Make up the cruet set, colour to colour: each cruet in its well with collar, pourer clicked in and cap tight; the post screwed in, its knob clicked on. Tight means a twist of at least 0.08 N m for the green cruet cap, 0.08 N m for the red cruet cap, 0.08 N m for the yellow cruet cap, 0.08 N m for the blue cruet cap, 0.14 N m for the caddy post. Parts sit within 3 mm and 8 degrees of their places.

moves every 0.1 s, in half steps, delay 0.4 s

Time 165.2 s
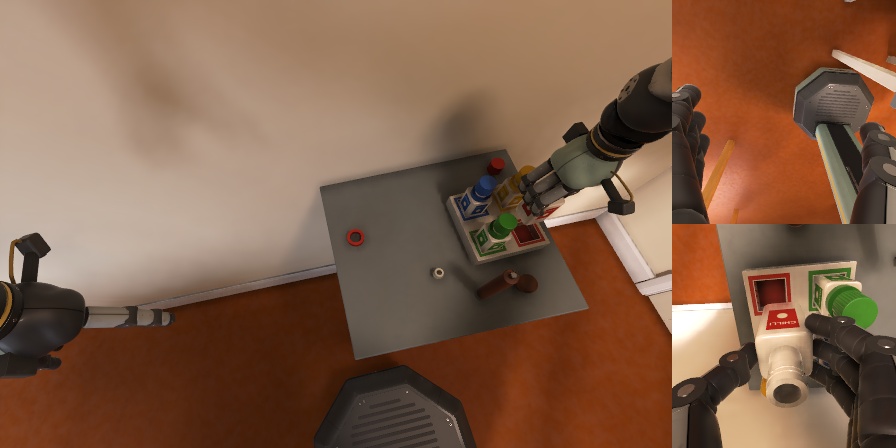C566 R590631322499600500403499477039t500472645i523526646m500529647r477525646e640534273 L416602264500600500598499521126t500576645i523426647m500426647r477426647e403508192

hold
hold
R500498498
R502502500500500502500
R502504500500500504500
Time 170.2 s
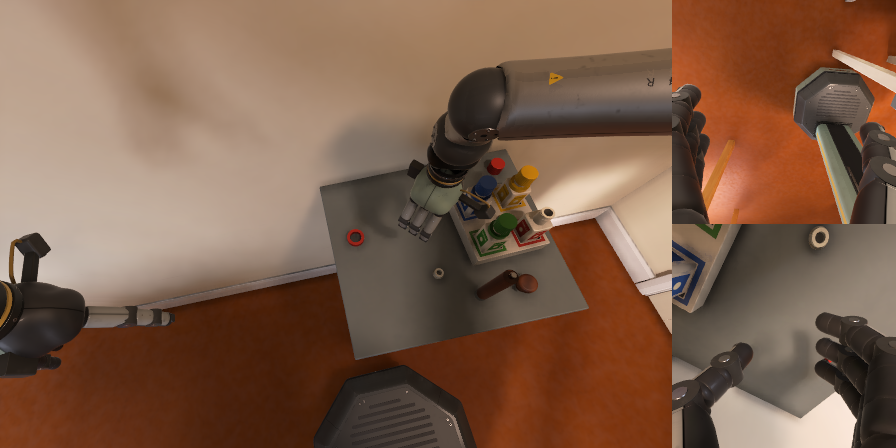C566 R533642321500600499440499420053t500464645i523534646m500535647r477534646e599540295 L416602264500600500598500521126t500576645i523426647m500426647r477426647e403508192

R420546499
R450544499
R476538498
R494520498
R502506500
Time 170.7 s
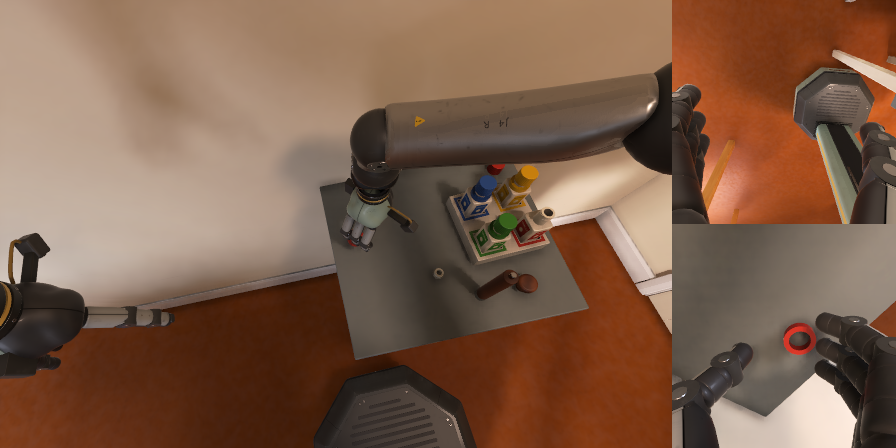C566 R506655322500600499440500420053t500464645i523534646m500535647r477534646e571549298 L415602264500600500598500521126t500576645i523426647m500426647r477426647e403508192

hold
hold
R502498498
hold
hold
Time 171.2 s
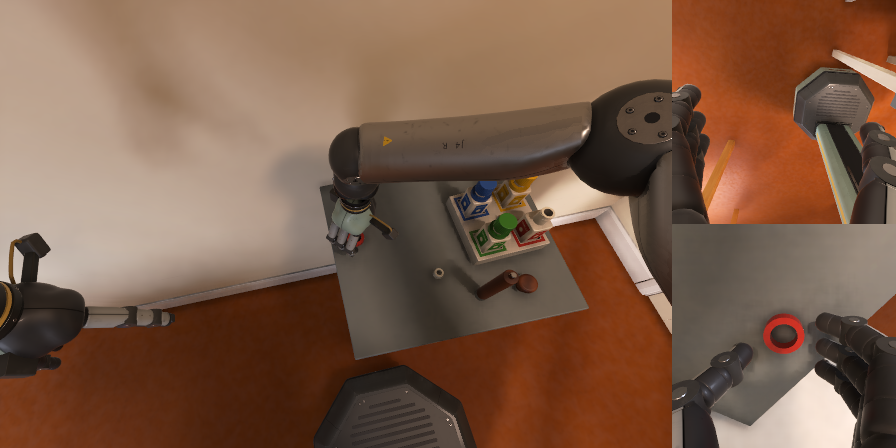C566 R501662322500600500440500420053t500464645i523534646m500535647r477534646e563556297 L416602264500600500598500521126t500576645i523426647m500426647r477426647e403508192

R504498500
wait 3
R504510498
R504522498500500498500t500502500i500499500m500498499r500498500
R504526498t500505500i500495500m500494499r500495500
R502522498t500509500i500492500m500491500r500492500
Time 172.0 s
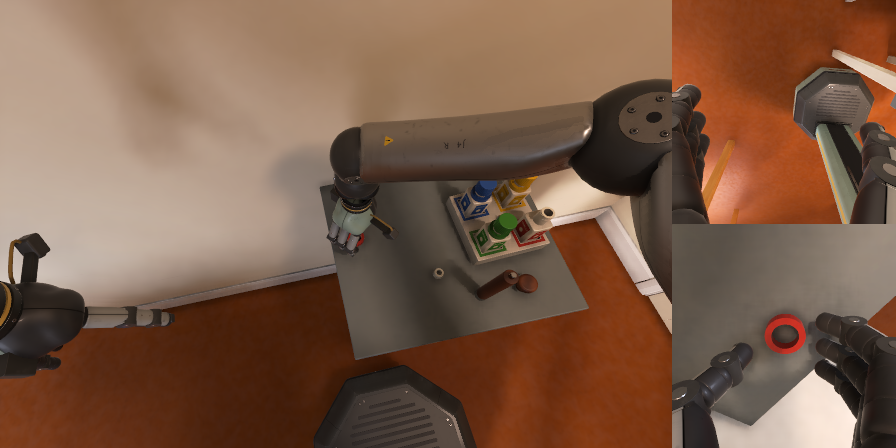C566 R501662322499600500440500420053t500464645i523534646m500535647r477534646e563556297 L415602264500600500598499521126t500576645i523426647m500426647r477426647e403508192

R502512498t500511500i500489500m500489500r500489500
Rt500511500i500489500m500489500r500489500
Rt500504499i500499500m500499500r500498500
Rt500505498i500500499m500498499r500500499
Rt500507497i500500499m500496498r500500499
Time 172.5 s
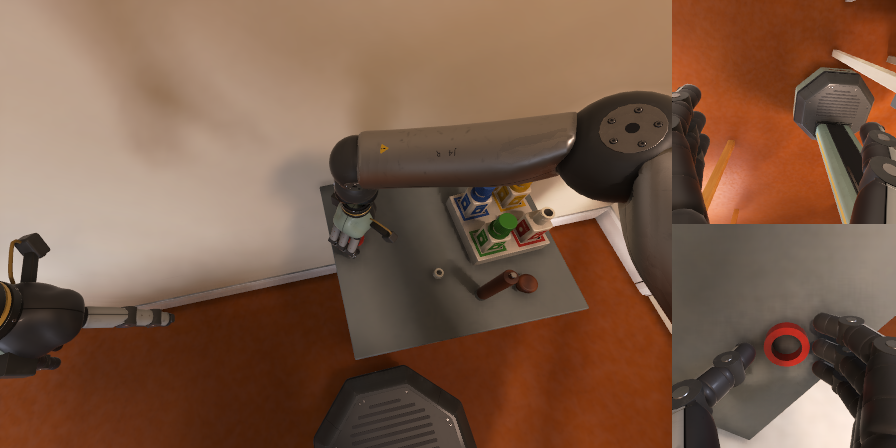C566 R501667322501600500440500420045t500467645i523531646m500530646r477531647e562559297 L415602264501600500598499521126t500576645i523426647m500426647r477426647e403508192

hold
Rt500507499i500497500m500492499r500497500
R504494498t500506499m500491498
R508474497e504482500
R516452499t500506499i500498500m500490498r500498500e516464501
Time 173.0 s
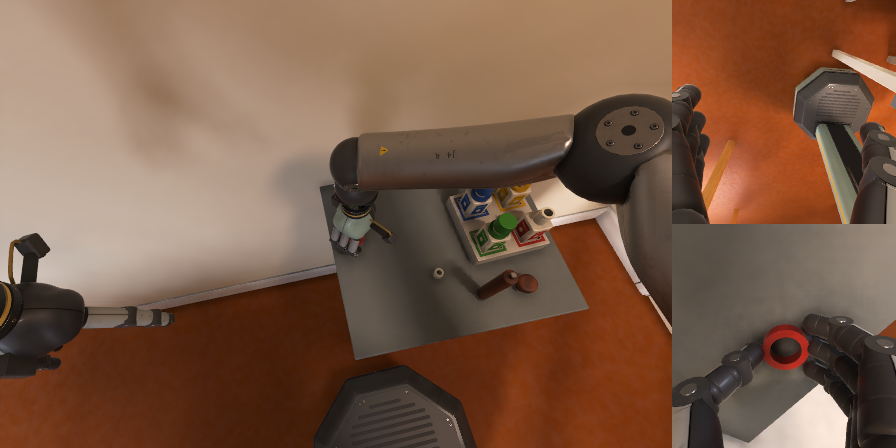C566 R501668322500600500440500420035t500474645i523524646m500527647r477524646e562560297 L415602264500600500598499521126t500576645i523426647m500426647r477426647e403508192

R544440499e546454505
R576438497m500489498e577452507
R596440498e594452504
R602446497
R604450495
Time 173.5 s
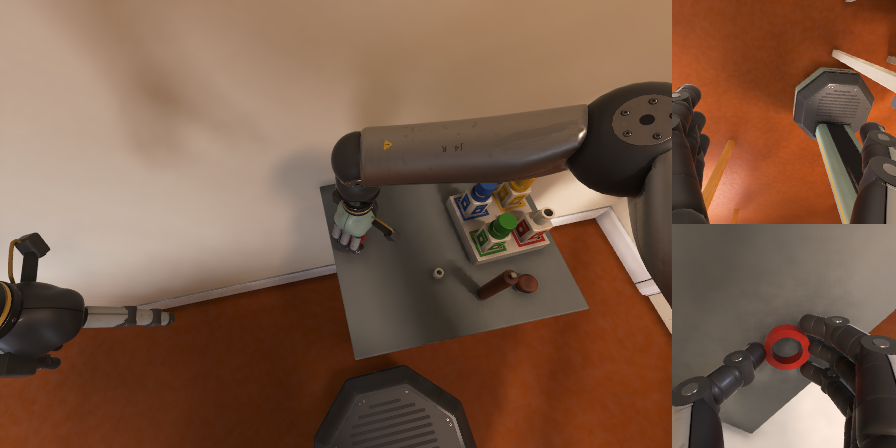C566 R502663322500600500440500420034t500476644i523521646m500528647r477521646e564555297 L415602264501600500598499521126t500576645i523426647m500426647r477426647e403508192

R602448495500498500500
R600450497t500508498i500499500r500499500
R604450497e588466472
R604450497498498498500
R602450497
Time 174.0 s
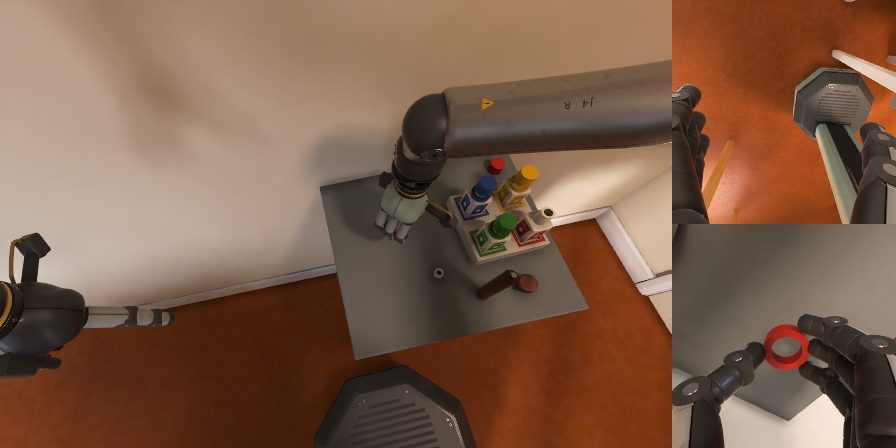C566 R524649322500600500440500420034t500476645i523520646m500527647r477520646e590543297 L416602264501600500598499521126t500576645i523426647m500426647r477426647e403508192

R604456497500498500500
R608462495
R610478495e577498453
R612492496e571506453
R604502499500498498500e563516458
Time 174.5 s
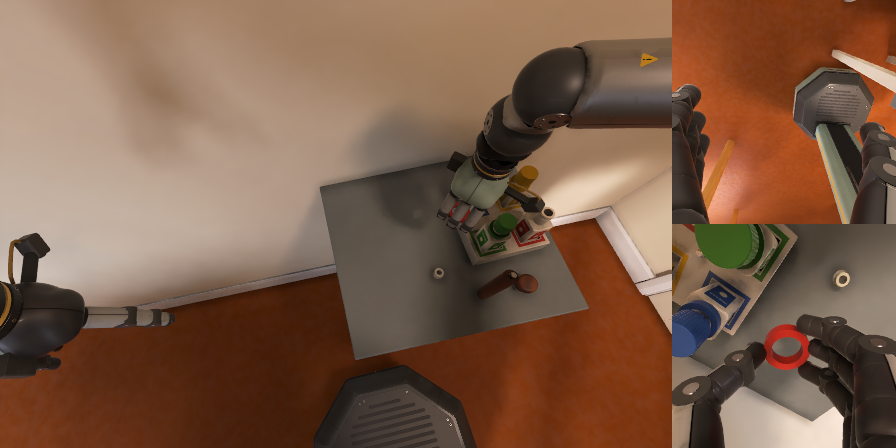C566 R554634321500600500441500419034t500476645i523519645m500528647r477519646e615535289 L416602264501600500598499521126t500576645i523426647m500426647r477426647e403508192

R596510498e556520462
R570516497
R546518497
R522512497
hold
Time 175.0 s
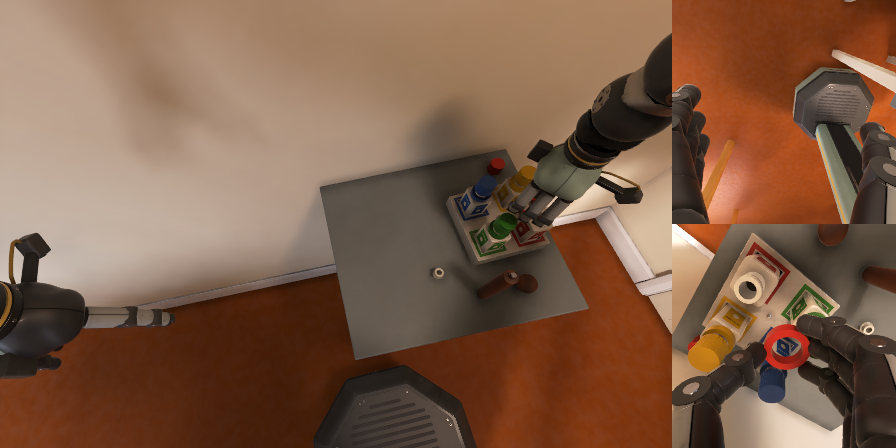C566 R583629320500600500443500418034t500476645i523519645m500528647r477519646e638536275 L416602264500600500598499521126t500576645i523426647m500426647r477426647e403508192

hold
hold
hold
hold
hold
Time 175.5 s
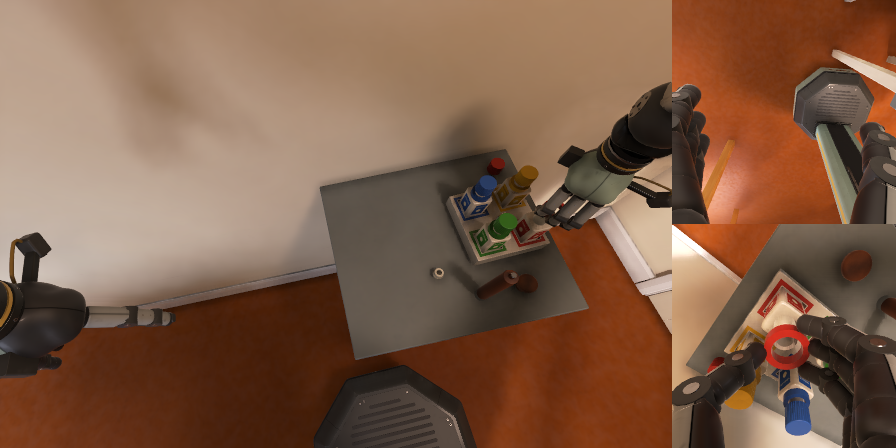C566 R594633320500600500443500418034t500476645i523519645m500528647r477519646e645540270 L416602264500600500598500521126t500576645i523426647m500426647r477426647e403508192

R498500500
hold
R500498498
Rt500506498m500488497
hold
R502500500498500502500
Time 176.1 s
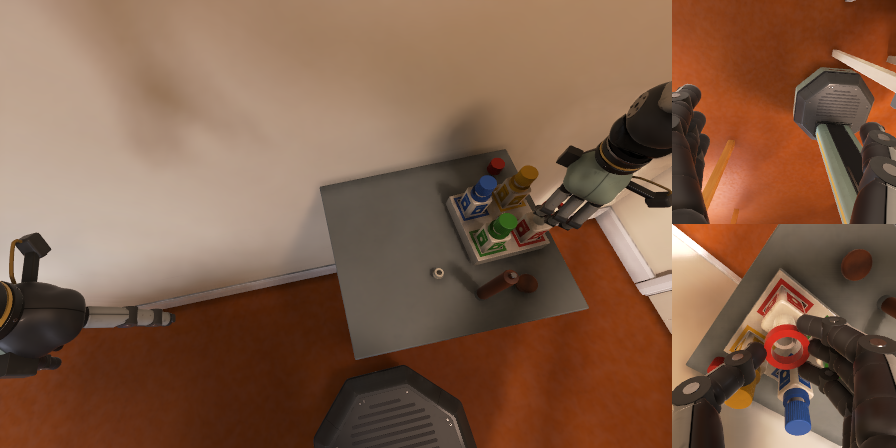C566 R594633320500600500443500418034t500476645i523519645m500528647r477519646e644539271 L416602264500600500598500521126t500576645i523426647m500426647r477426647e403508192

R502504502492500503500
R502508502492500503500
R502508500496500500500
R502508498
R502510496
R500510496
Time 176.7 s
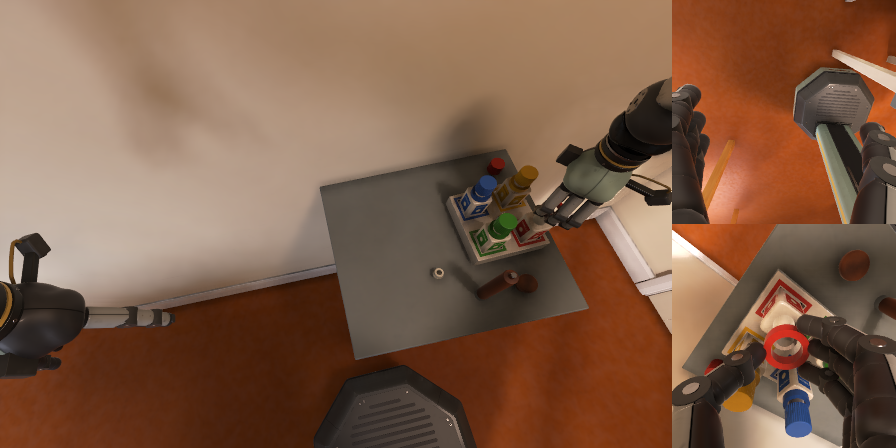C566 R594634320499600497443497418034t500476645i523519645m500527647r477519646e644540271 L416602264500600500598500521126t500576645i523426647m500426647r477426647e403508192

R500508498
R500508500
R500510500
R500510498
R500508498
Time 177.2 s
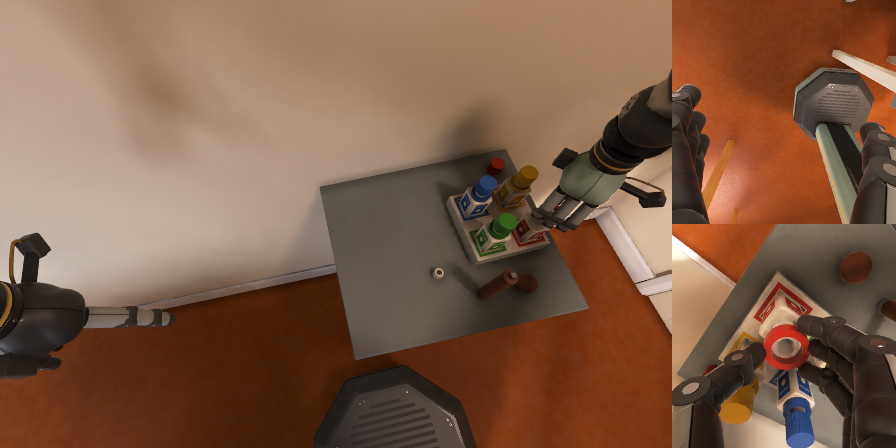C566 R594637320499600495443496418034t500476645i523519645m500527647r477519646e643541273 L416602264500600500598500521126t500576645i523426647m500426647r477426647e403508192

R500508498
R502508498
R502510498
R500510498
R500508498
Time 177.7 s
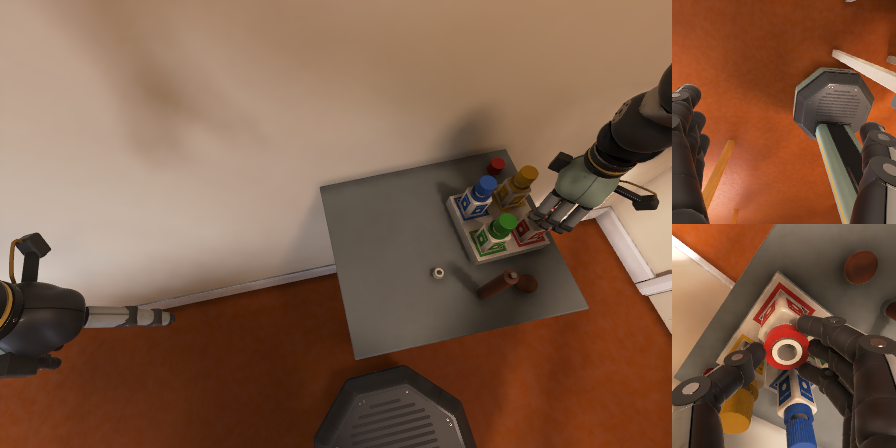C566 R594639320499600496443496418034t500476645i523519645m500527647r477519646e643542273 L416602264500600500598500521126t500576645i523426647m500426647r477426647e403508192

R500508498
R500510498
R500510498
R500506498
hold
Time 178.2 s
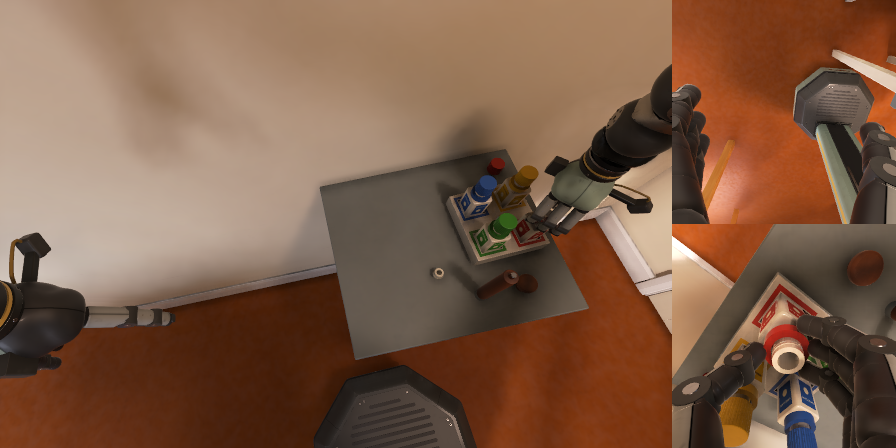C566 R594642320499600496443496418034t500476645i523519645m500527647r477519646e643543274 L416602264500600500598500521126t500576645i523426647m500426647r477426647e403508192

hold
hold
Rt500503500m500494499
Rt500501500m500499500
Rt500499500i500501500m500501500r500501500
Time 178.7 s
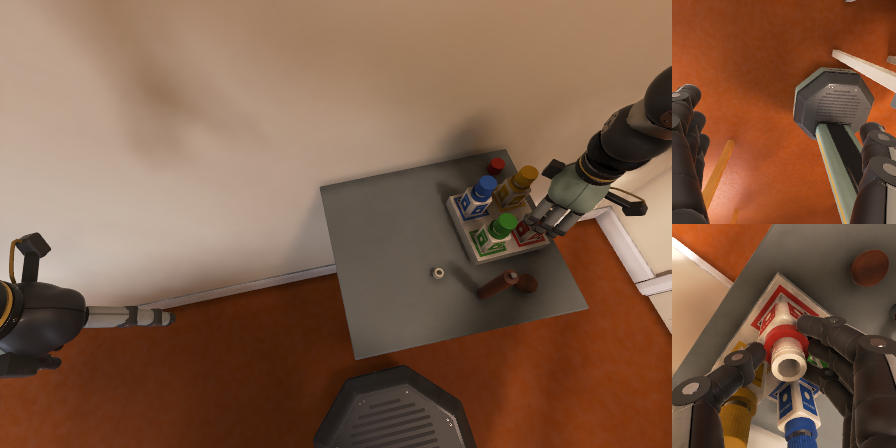C566 R594644320499600496443496418034t500476645i523519645m500527647r477519646e642544274 L416602264500600500598500521126t500576645i523426647m500426647r477426647e403508192

hold
Rt500499500i500502500m500501500r500502500
R502494498t500498500i500502500m500501500r500502500
R502472498t500494499i500506500m500505499r500506500e498484496
R496444496500502500500t500491500i500510501m500507500r500511501e497474492
R477424488500504500500t500493500i500510501m500505500r500511501e493466492
R454420475500506500500t500502500i500500501m500496500r500500501
R423444463502512500500
R401476455502518500500r500495500
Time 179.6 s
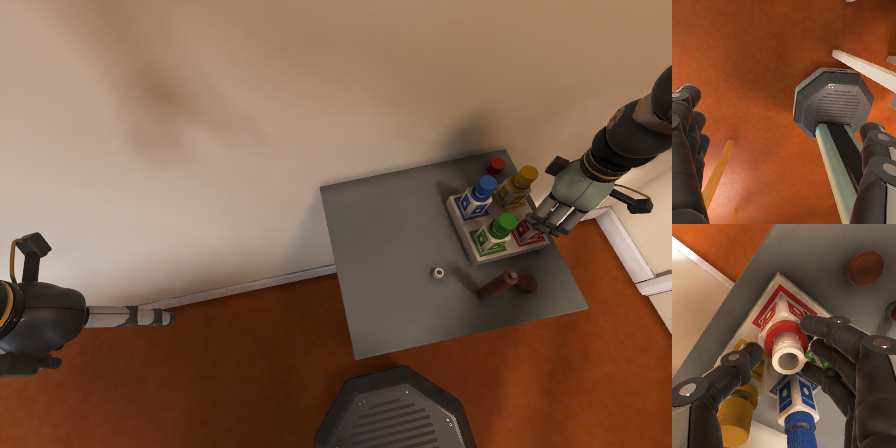C566 R594640320499600496443496418042t500472645i523523646m500531647r477522646e643543274 L416602264500600500598500521126t500576645i523426647m500426647r477426647e403508192

R392494451502522498500t500504500m500494500e444478538
R392502451502524498500t500502500m500498500r500498500e433480543
R399524453502522500500t500505499i500497499m500497499r500497499e431494545
R411550458502518502500t500501500i500499500m500497500r500499500e431512547
R429574465500514502500t500501500r500501500
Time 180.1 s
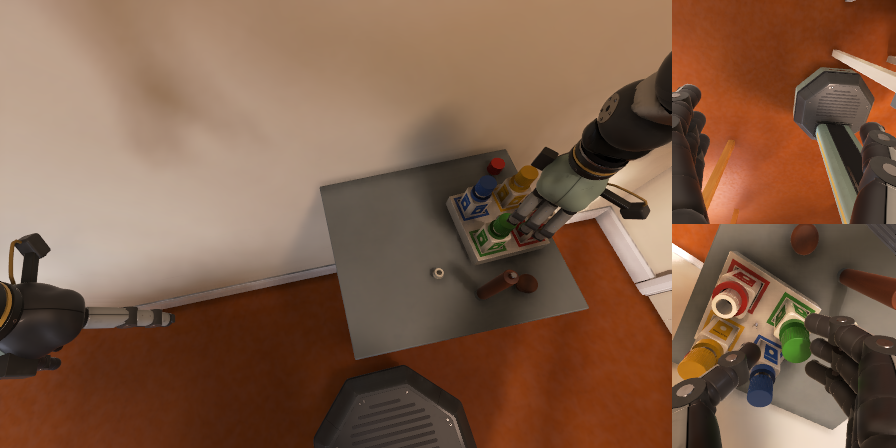C566 R576627312499600498434498425040t500471645i523525647m500529647r477525647e638535275 L416602264500600500598500521126t500576645i523426647m500426647r477426647e403508192

R444592472500512500500i500501500m500498500r500501500
R456598479502508500500i500501500
R465592484502504502500
R479574489500502502500e467544522
R493552492e479526511
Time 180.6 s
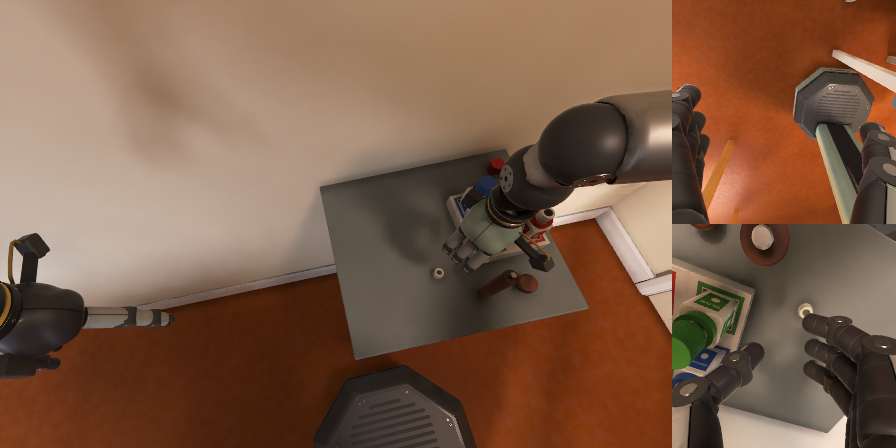C566 R552640302500600499422500438033t500474645i523524646m500525647r477524647e619536287 L415602264500600500598500521126t500576645i523426647m500426647r477426647e403508192

R500526496e490514505
R502508498e500508502
hold
hold
hold
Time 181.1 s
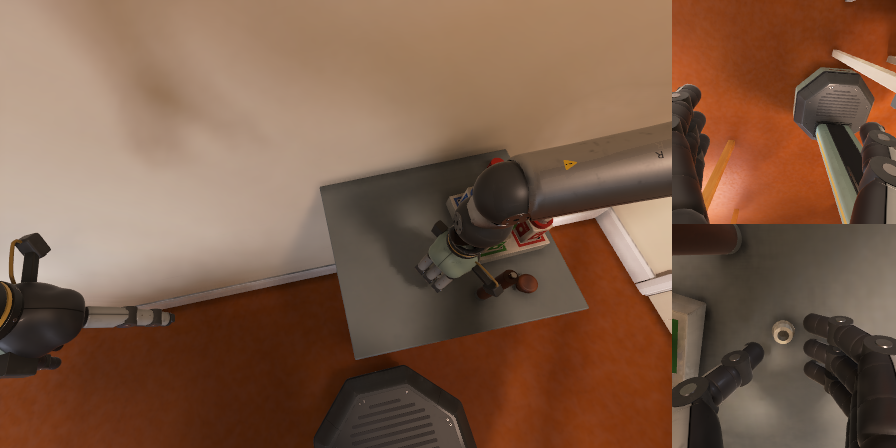C566 R545660298501600500420500440033t500474645i523524646m500524647r477524646e608548295 L416602264500600500598499521126t500576645i523426647m500426647r477426647e403508192

hold
R504510500
R504522500t500501500i500499500m500498500r500499500
R504528500500502500500t500505500i500495500m500495500r500495500
R502524500t500508500i500492500m500491500r500492500
R502514500t500511500i500489500m500489500r500489500
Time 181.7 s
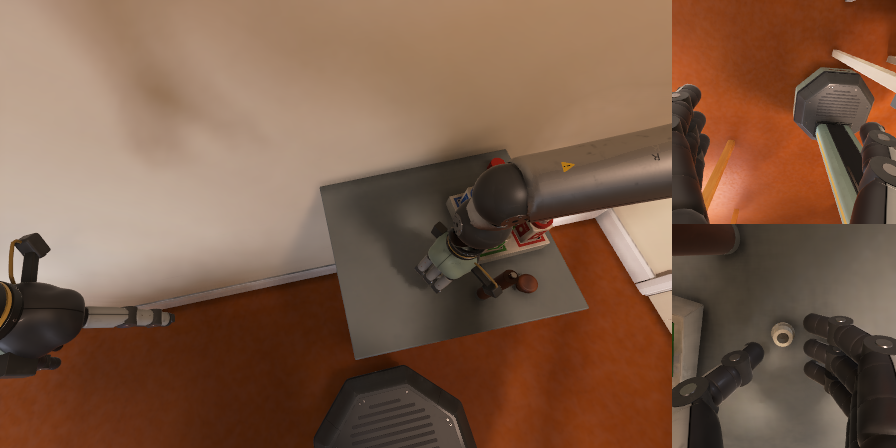C566 R545660299500600500420500440033t500474645i523524646m500524647r477524646e608549295 L416602264500600500598499521126t500576645i523426647m500426647r477426647e403508192

R502504498500498500500t500501500i500499500m500499500r500499500
Rt500504499i500498499m500497499r500498499
R502498498500502500500t500507497i500498499m500496498r500497499
R502498498500500502500t500509497i500495499m500494498r500495499
hold
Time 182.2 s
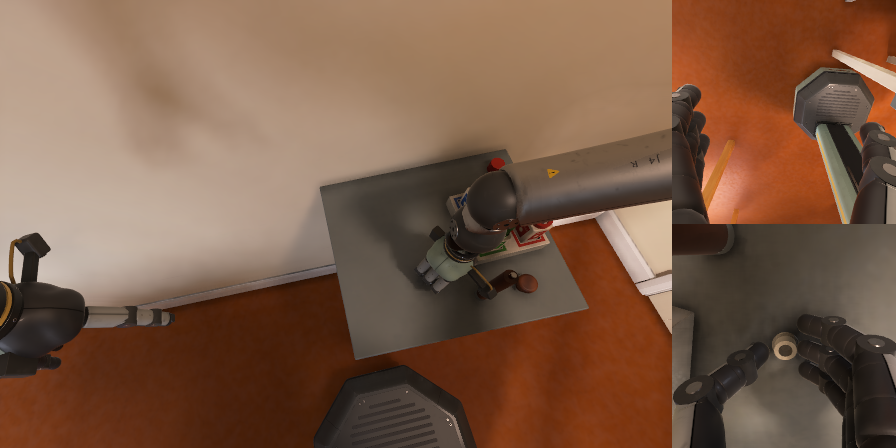C566 R545666299500600500420500441019t500480645i523518647m500517647r477518647e607553296 L416602264500600500598499521126t500576645i523426647m500426647r477426647e403508192

R502500500500500500500t500504499i500498500r500499500
R502494500t500501500i500501500m500495499r500501500
R504472498502502500500t500500501
R506444496
R518418493500500500500e527446480
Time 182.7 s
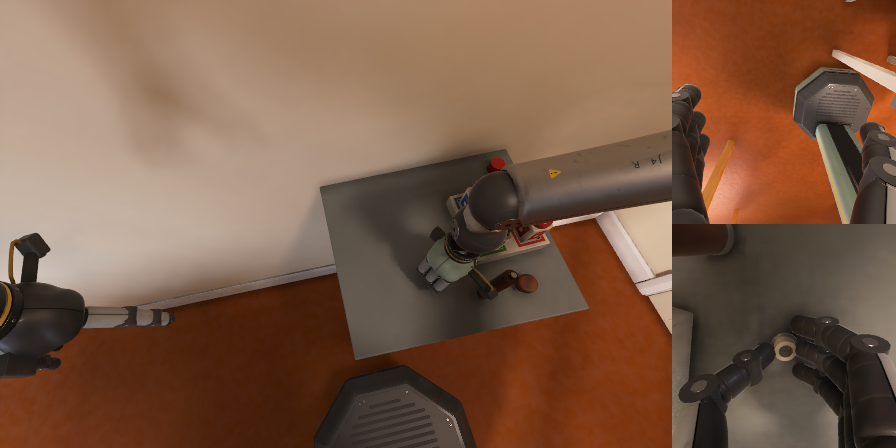C566 R545666299500600500420499440014t500484644i523513645m500517647r477513645e607553296 L416602264500600500598499521126t500576645i523426647m500426647r477426647e403508192

R531400490t500503499m500496499
R539392489m500497499
R545392491t500505498i500499500m500496499r500499500
R556398494t500505498e563452450
R566410500t500506498i500498500m500495498e568464445
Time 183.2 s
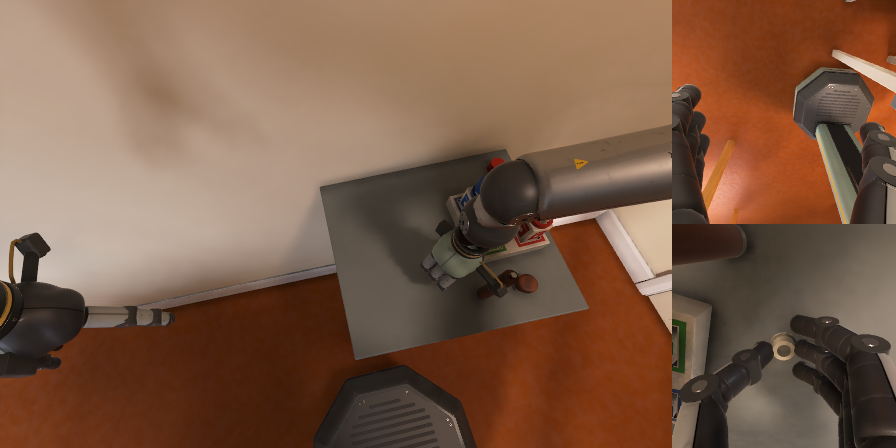C566 R547655299500600500419500441015t500482645i523514645m500516647r477514646e611546294 L415602264501600500598499521126t500576645i523426647m500426647r477426647e403508192

R585446514t500506498m500494498r500498500e574488445
R602480529498502500500t500506498i500498500m500493498
R605502547
R598512562
R587516570t500506498m500492497r500499500
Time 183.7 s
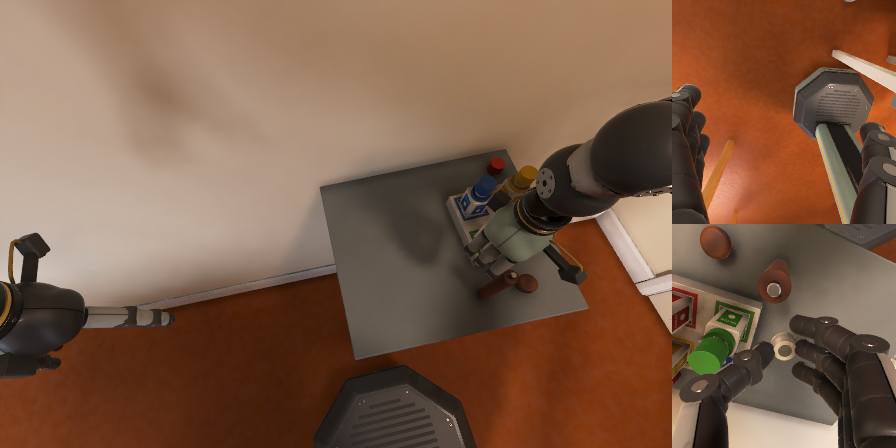C566 R559630297500600501419500441015t500483644i523514645m500516647r477513645e629532280 L416602264501600500598499521126t500576645i523426647m500426647r477426647e403508192

R571516569e510510495
R548518555i500499500m500491497
R528518536504502498500r500499500
R515512517
Rt500503499i500501500m500492498r500501500
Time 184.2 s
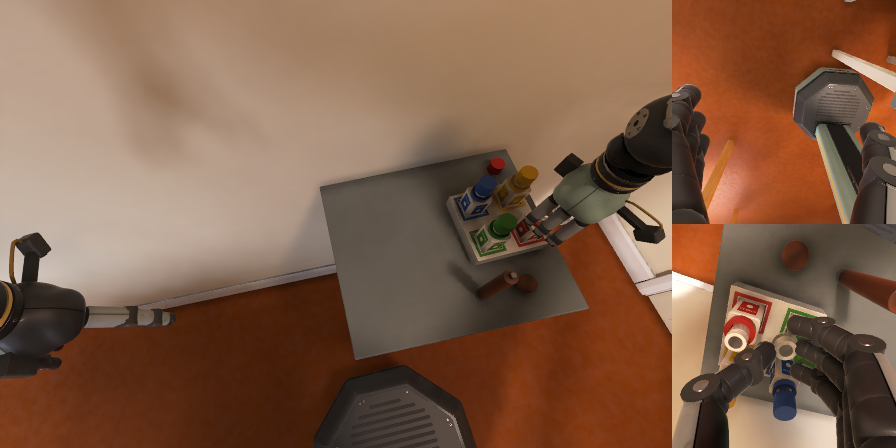C566 R587627311499600499419499442014t500485644i523512645m500516647r477511645e645539270 L416602264500600500598500521126t500576645i523426647m500426647r477426647e403508192

Rt500501500i500502501m500493498r500502501
hold
R498498498500500500500t500503499i500501500r500501500
R500500502496500502500t500506498i500499499r500499499
R500504504494500506500
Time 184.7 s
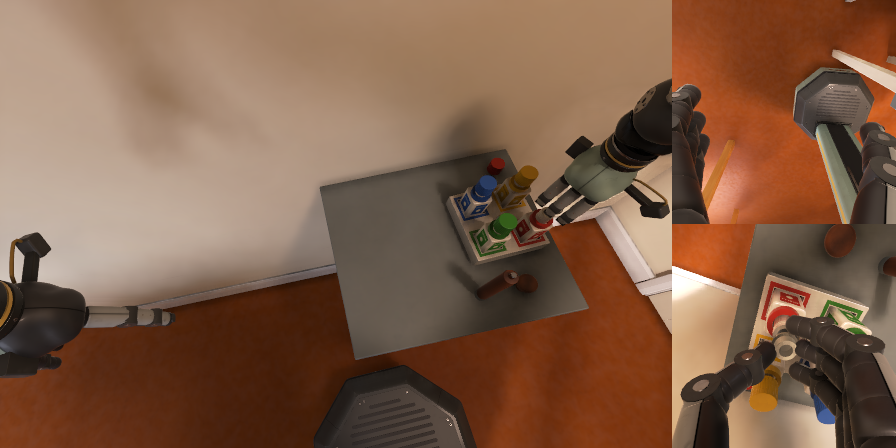C566 R594631320500600500418500442014t500485644i523511645m500516647r477510645e645540270 L416602264500600500598500521126t500576645i523426647m500426647r477426647e403508192

R500504504493500509500m500493498
R502504502492500507500
R502506500
R500510498
R500510498
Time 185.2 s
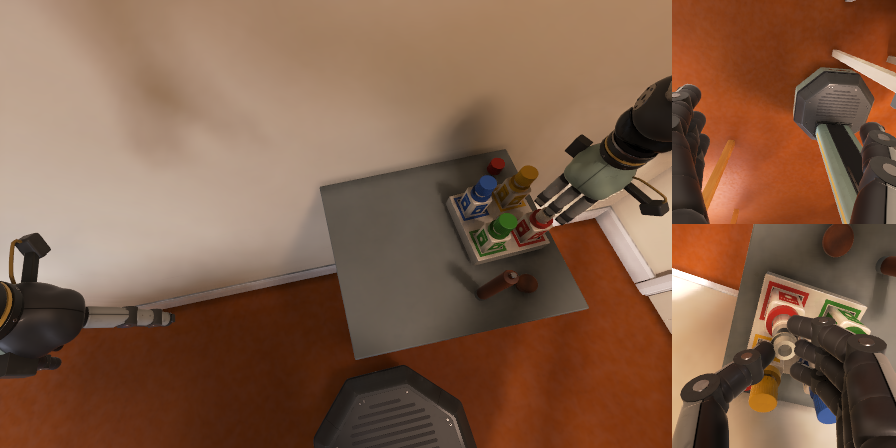C566 R594631320499600498418498442014t500484645i523512645m500516647r477511645e645541271 L416602264500600500598500521126t500576645i523426647m500426647r477426647e403508192

R500510498
R500510498
R500510498
R500510498
R502510498
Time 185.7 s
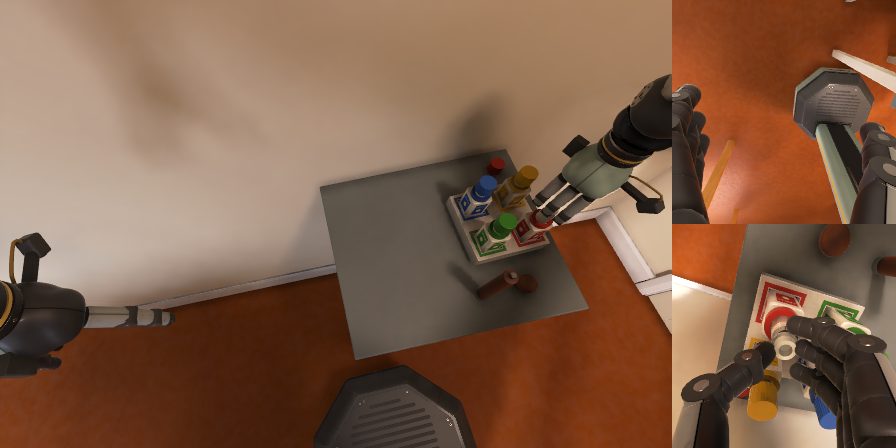C566 R594634321495600494419493442014t500484645i523511645m500516647r477511645e645542271 L416602264500600500598500521126t500576645i523426647m500426647r477426647e403508192

R502512498t500506498i500499500m500491497r500499500
R502516498t500504499
Rt500503500i500500501m500492498r500500501
Rm500492498
hold
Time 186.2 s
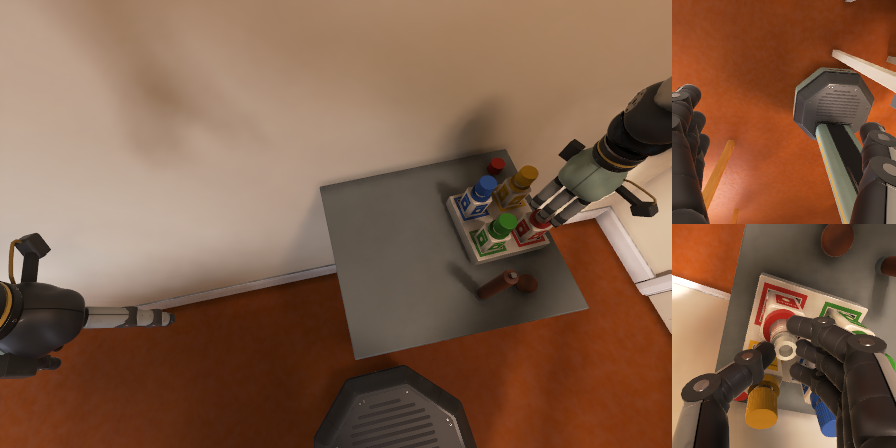C566 R594636321495600494419493442014t500485644i523511645m500516647r477511645e645543272 L416602264500600500598500521126t500576645i523426647m500426647r477426647e403508192

Rt500503499
R502512498t500502500m500494499
R502508498t500501500m500498500
R502502498t500499500m500501500
R502502498i500501500r500501500
Rt500498500i500502500m500501500r500502500
Rm500501500
R500496498t500496500i500504500m500503500r500504500
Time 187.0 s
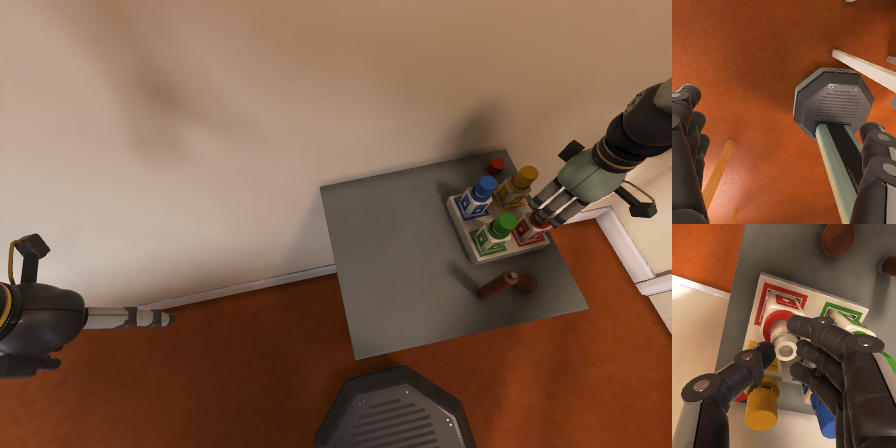C566 R594637321495600495419493442014t500485644i523511646m500516647r477511646e644543272 L416602264500600500598499521126t500576645i523426647m500426647r477426647e403508192

R498474500t500492500i500509500m500507500r500509500
R491450509500502500500t500490500i500509500m500508500r500510500
R468448538502502500500t500494501m500504500e460466525
R446464568504500500500t500499501i500503501m500499500r500503501e429466549
R446482594506502500500t500498501i500504501m500501500r500504501e416478558
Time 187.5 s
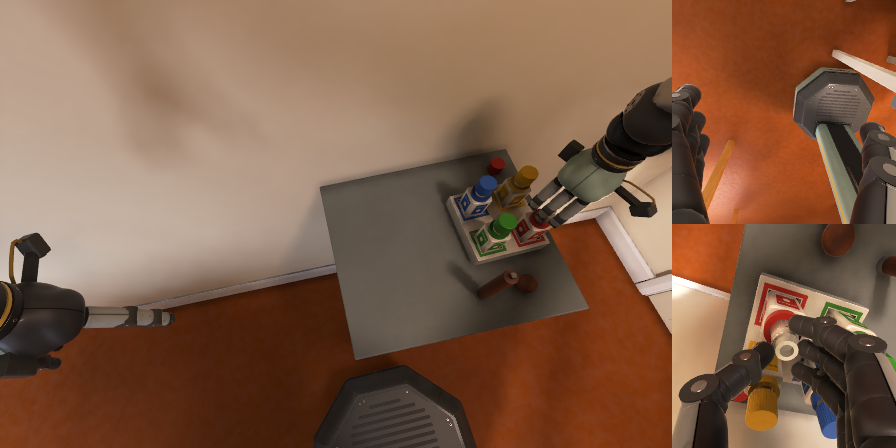C566 R594637321495600494419493442017t500483644i523513646m500518647r477512646e645543272 L416602264500600500598500521126t500576645i523426647m500426647r477426647e403508192

R461496609508502499500t500495500i500507500m500505500r500507500
R489510609510502499500t500491500i500509500m500508500r500509500
R511526603510502499500
R526560582510502499500
R528592560510502499500
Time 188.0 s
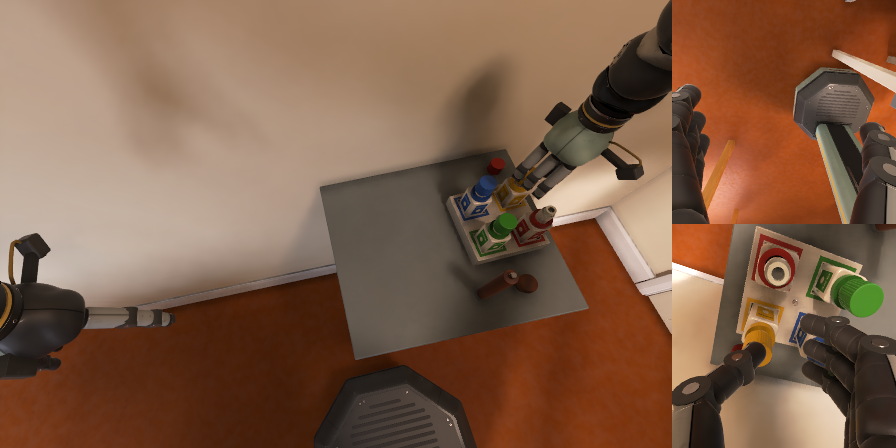C566 R585627335495600497418494443030t500475645i523522647m500524647r477522647e632536280 L416602264500600500598500521126t500576645i523426647m500426647r477426647e403508192

R529604542e484574525
R526598530e487580521
R517580517504500500500e487566515
R511556507
R504526500
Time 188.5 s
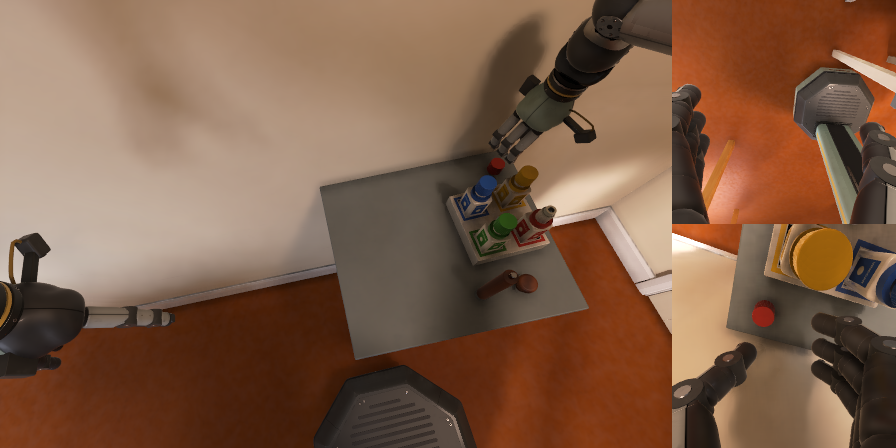C566 R586636359496600503417498444046t500467645i523531647m500531647r477531647e617545291 L416602264500600500598500521126t500576645i523426647m500426647r477426647e403508191

hold
hold
hold
R500514504
R499528508t500502500i500498500m500498500r500498500
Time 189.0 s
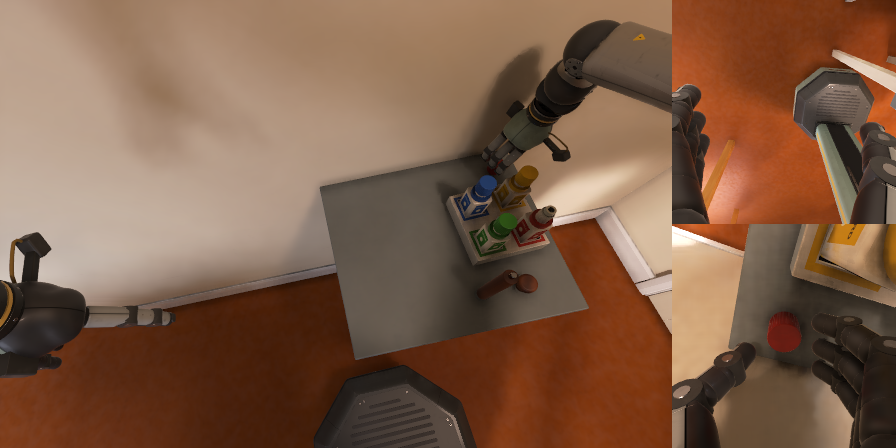C566 R590658365496600506417500444047t500467645i523531647m500532647r477531647e615558294 L416602264500600500598500521126t500576645i523426647m500426647r477426647e403508191

R498534504t500506500i500495500m500494500r500494500
R502530498500502500500t500509500i500491500m500491500r500491500
R502516496500500500500t500512500i500489500m500489500r500489500
Rt500503500i500499500m500499500r500499500
R500498498t500506498i500497499m500497499r500497499
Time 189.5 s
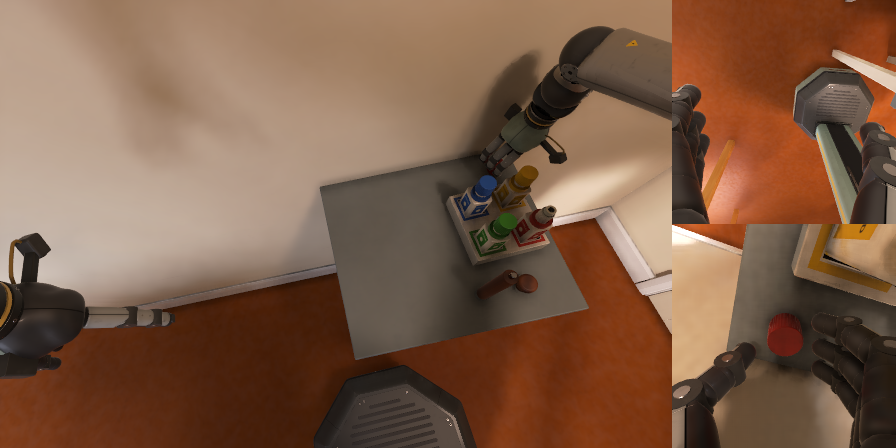C566 R590661366496600506417500444047t500467645i523531647m500532647r477531647e613560295 L416602264500600500598500521126t500576645i523426647m500426647r477426647e403508192

Rt500508497i500498499m500495498r500497499
Rt500509497i500496499
Ri500496499m500494499r500496499
Rm500493498
R502494498m500491499
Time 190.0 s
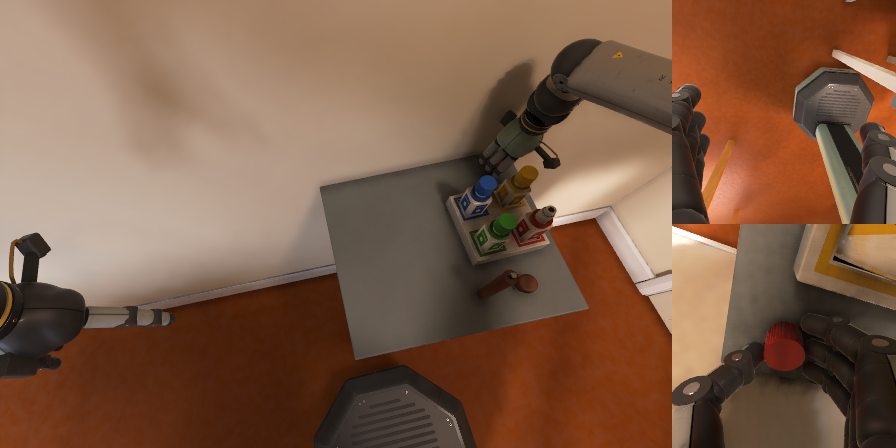C566 R590665366496600506417500445032t500475645i523523647m500525647r477523647e612563296 L416602264500600500598500521126t500576645i523426647m500426647r477426647e403508192

R502470496m500491498r500499500
R500440494i500499500r500499500
R501408486500492500500
R502390476500484500500
R504380466500476500500
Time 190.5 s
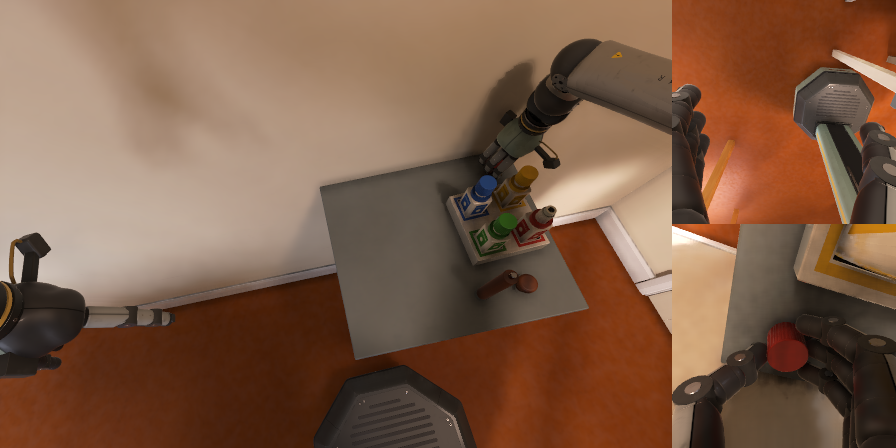C566 R590665366496600506417500445029t500479644i523518645m500525647r477518645e612563296 L416602264500600500598500521126t500576645i523426647m500426647r477426647e403508192

R503388458500468500500e528430472
R504414448500448500500
R508442437498430498500
R508468433498422498500
R506484439500422500500
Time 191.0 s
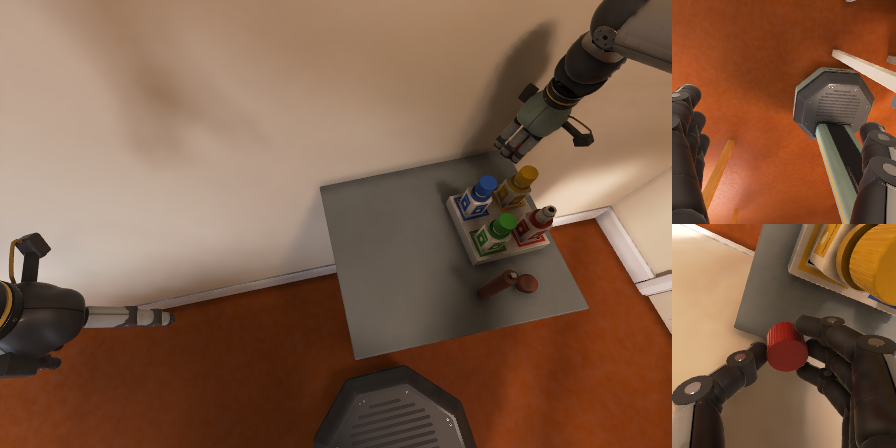C566 R590641362495600506423500436028t500479644i523518645m500525647r477517645e620549291 L416602264500600500598500521126t500576645i523426647m500426647r477426647e403508192

R506492439500420500500
R504496440500420500500
R504496440500422500500e521486479
R506496437500422500500e520484477
R506496433500422500500e522488474
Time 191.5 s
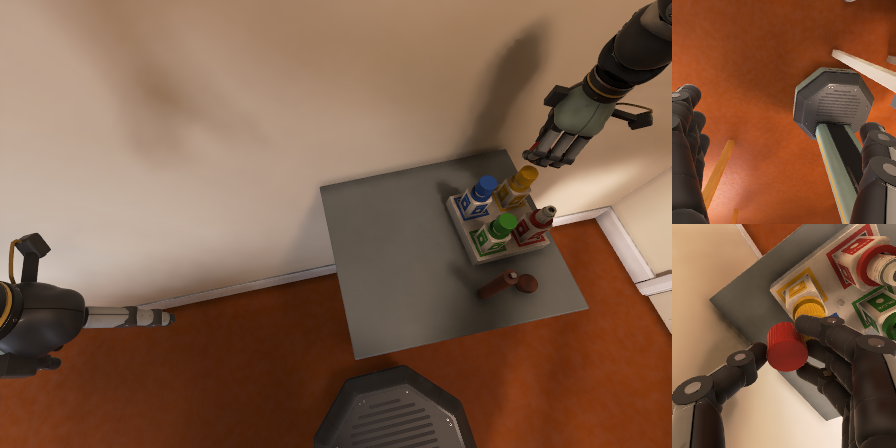C566 R591627347493600502475501403028t500479644i523518645m500525647r477517645e631538281 L416602264500600500598499521126t500576645i523426647m500426647r477426647e403508192

R505500429500426500500t500505499m500490497
R504506438500442500500
R505512454498462498500
R502510476498480498500
hold
